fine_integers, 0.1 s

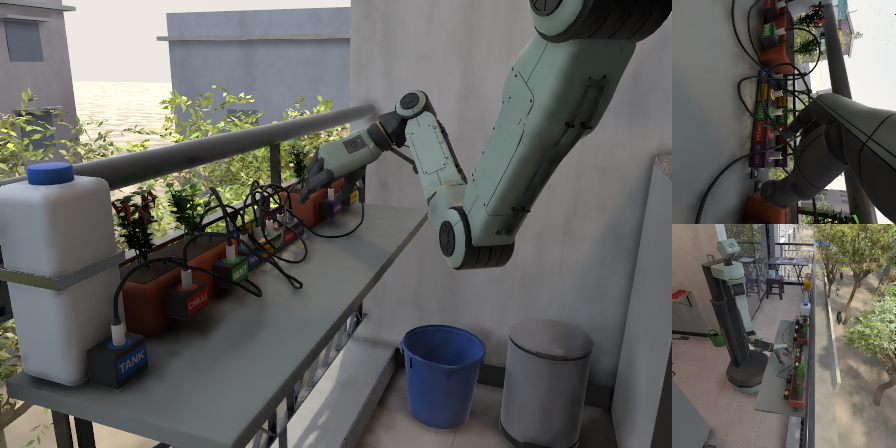R 663 -157 99, 62 0 -78, 13 99 10, 51, tips 21 9 148, 20 105 150, 8 52 89, -13 48 80. Base. Camera -155 613 371, 68 -68 -28, -70 -71 0
66252,-15708,9859,2105,24615,694,5099,2074,857,14834,1955,10487,14965,831,5244,8926,-1330,4834,7998,0,0,0

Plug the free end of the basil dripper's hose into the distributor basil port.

65901,-15856,11245,3630,25381,531,5273,1973,664,14896,1972,10547,14984,830,5248,8907,-1333,4832,7938,-3,0,-4
